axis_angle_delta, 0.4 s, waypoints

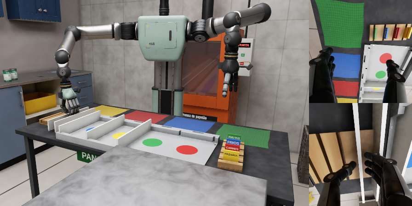R 476 -440 58, 0 8 -100, 19 98 8, 19, tips 0 -19 145, 23 18 147, 0 18 147, -23 17 147. L 466 408 239, 1 -1 -100, 98 -20 1, 126, tips 0 76 145, 23 -74 147, 0 -74 147, -23 -74 147. Base. Camera 1622 367 460, -94 -25 -25, -26 96 1

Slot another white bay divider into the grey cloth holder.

right position: 0.0 0.1 -0.3; gripper: 1.2; thumb: 0.0 0.4 0.1; index: 0.0 -0.4 0.0; middle: 0.0 -0.5 0.0; ring: 0.0 -0.5 0.0
left position: 0.0 0.0 0.0
base: 0.0 0.0 0.0
